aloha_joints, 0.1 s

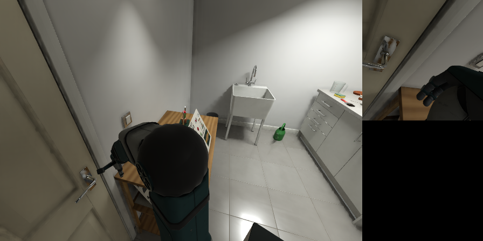R joints 12 -1 131 13 6, 494 -77 234, 2 6 -100, 96 -29 0, 40, tips 15 19 125, 22 74 125, 4 75 125. Torso joints 667. Base. Head -53 32. Camera -6 101 791, 51 -68 -53, -80 -60 0
[0.217, -0.025, 2.292, 0.227, 0.102, 0.42, 0.015, 0.019, 0.125, 0.022, 0.074, 0.125, 0.004, 0.075, 0.125, 0.667, 0.000, 0.000, 0.000, -0.927, 0.558]

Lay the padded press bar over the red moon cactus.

[0.217, -0.024, 2.292, 0.227, 0.101, 0.43, 0.015, 0.019, 0.125, 0.022, 0.075, 0.125, 0.004, 0.075, 0.125, 0.667, 0.000, 0.000, 0.000, -0.933, 0.555]
